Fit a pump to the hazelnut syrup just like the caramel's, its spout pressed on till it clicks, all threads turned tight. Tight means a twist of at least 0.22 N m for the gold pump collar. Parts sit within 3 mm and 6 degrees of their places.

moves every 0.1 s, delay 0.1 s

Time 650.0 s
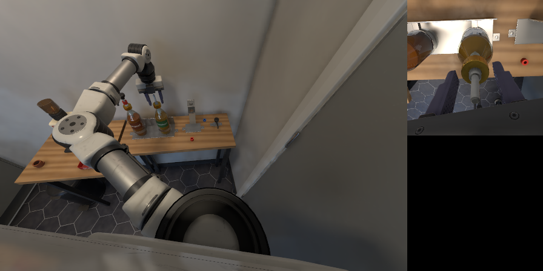C552 R437615390501600500596499529048e428567301

R507455497
R514469494500499500500
R524497490e496501496
R531523487500498500496
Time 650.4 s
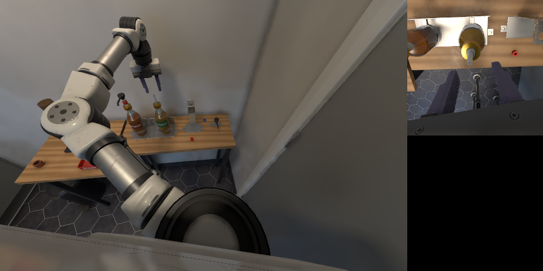C552 R439598389501600500596499529046e430558302

R535537486
R536539485499498500500
R537539485499498500500
R536539485
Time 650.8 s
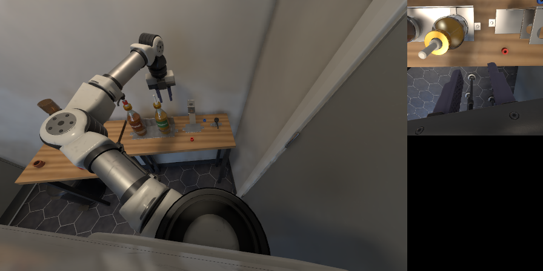C552 R454610383500600500595500531035e426565299

R536539485500498499500
R535539485
R534540486500498500500
R531542487
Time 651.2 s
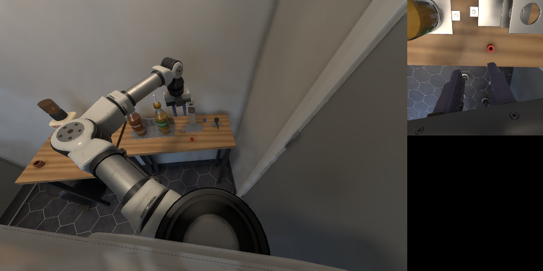C552 R470626377501600500594500534035e425572299

R521548491
R510552495
R504554498
R501552500e503529501
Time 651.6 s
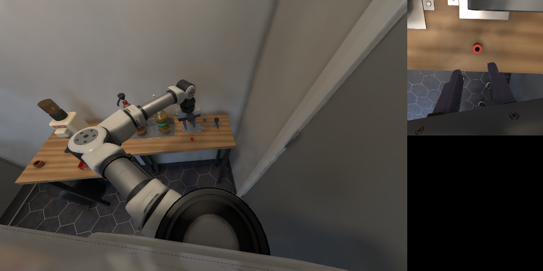C552 R479646373500600500594500535035e426582301

R499544500e503526500
R499533500
R500518500
R500506500
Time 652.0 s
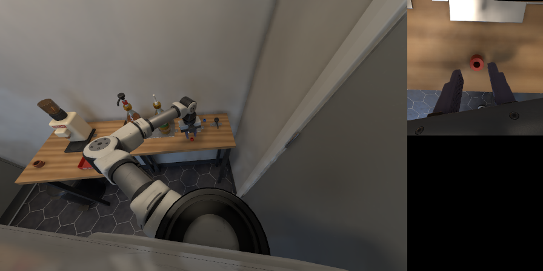C552 R480665373501600500594499535035e427592301

hold
hold
hold
R501505501500500500497
R501511503
